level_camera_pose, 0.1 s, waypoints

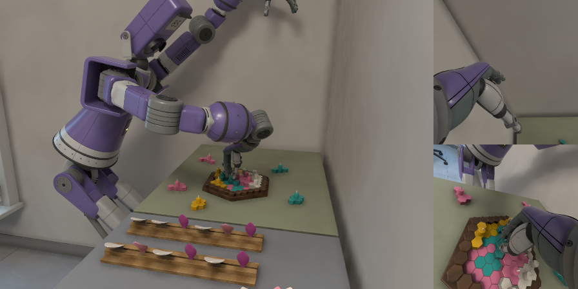R 54 405 1059, -3 100 2, -55 -3 84, 7, tips 15 35 125, 24 58 126, 6 56 126, -10 42 59. L 247 -149 1391, 20 95 -23, -97 18 -14, 96, tips 15 12 123, 21 -106 124, 4 -106 125, -13 -107 122. Base. Camera 1251, 0 27 96, 100 -1 0
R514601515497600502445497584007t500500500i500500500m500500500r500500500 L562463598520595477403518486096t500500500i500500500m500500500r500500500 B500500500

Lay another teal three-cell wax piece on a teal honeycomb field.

R513601515498600502445497583013t500497500i500503500m500503500 L562463598520595477402518487096
